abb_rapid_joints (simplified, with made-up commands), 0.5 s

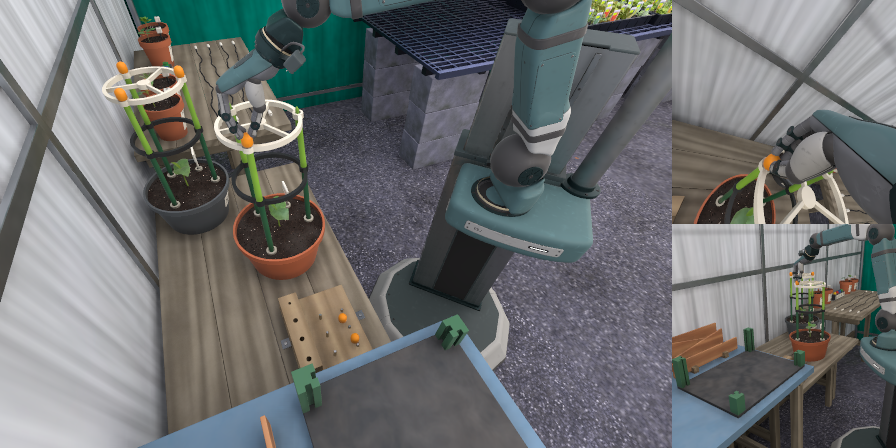R joints 62 9 92 40 9, 342 -487 477, 10 0 -99, 36 -93 3, 5, tips 15 37 124, 24 57 125, 6 57 125. Torso joints 511. Base. Camera 756 -117 813, -61 -28 -74, -42 91 1
MoveAbsJ [62.0,8.5,92.1,40.3,8.6], v10, fine, tool0;
g_MoveTo 5.0;
Set_thumb [15.1,37.2,124.3];
Set_index [24.3,56.8,125.2];
Set_middle [6.3,57.4,125.4];
Set_torso [511.5];
Set_base [0.0,0.0,0.0];

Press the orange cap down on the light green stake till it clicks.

MoveAbsJ [62.0,8.8,89.8,44.0,8.4], v30, fine, tool0;
g_MoveTo 10.2;
Set_thumb [15.1,34.1,124.3];
Set_index [24.7,60.2,125.2];
Set_middle [6.3,61.4,125.4];
Set_torso [509.7];
